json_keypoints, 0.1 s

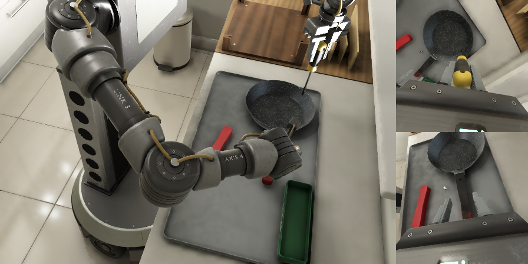R 536 -79 90, -14 69 -71, 98 20 0, 50. L 544 182 240, 0 2 -100, 69 72 1, 33. Base. Camera 588 -800 941, -24 61 -76, 90 43 6
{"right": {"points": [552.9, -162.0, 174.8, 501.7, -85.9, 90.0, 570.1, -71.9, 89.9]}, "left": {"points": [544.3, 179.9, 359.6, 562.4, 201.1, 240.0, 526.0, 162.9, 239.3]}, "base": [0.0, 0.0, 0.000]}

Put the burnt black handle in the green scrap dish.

{"right": {"points": [552.5, -161.2, 170.6, 501.4, -85.0, 85.8, 569.7, -71.1, 85.8]}, "left": {"points": [544.0, 180.0, 359.9, 558.7, 197.7, 240.2, 529.1, 166.6, 239.7]}}
